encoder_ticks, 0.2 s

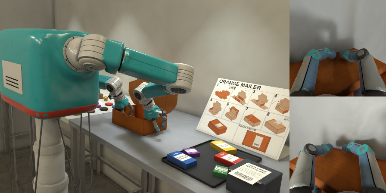R joints 64 45 -87 108 -142 73 136, 474 -184 27, 48 -7 -88, -59 71 -38, 30, tips 0 -22 123, 20 0 122, 0 22 123, -21 0 123. L joints 56 22 -71 94 31 -87 -55, 478 62 28, 48 6 -88, 62 69 38, 21, tips 0 15 121, 14 0 121, 0 -19 121, -18 0 122. Torso joints 522. Base. Camera -454 -991 448, 70 68 -21, 71 -71 4
2775,2560,1063,3281,433,2881,3593,30,0,-22,123,20,0,122,0,22,123,-21,0,123,2689,2296,1238,3121,2396,1054,1423,21,0,15,121,14,0,121,0,-19,121,-18,0,122,522,0,0,2048

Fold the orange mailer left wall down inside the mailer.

2763,2545,1050,3270,396,2889,3615,38,0,-25,124,25,0,124,0,27,124,-27,0,124,2682,2285,1219,3101,2364,1061,1441,0,0,-10,103,-19,0,91,0,18,92,19,0,90,521,0,0,2048
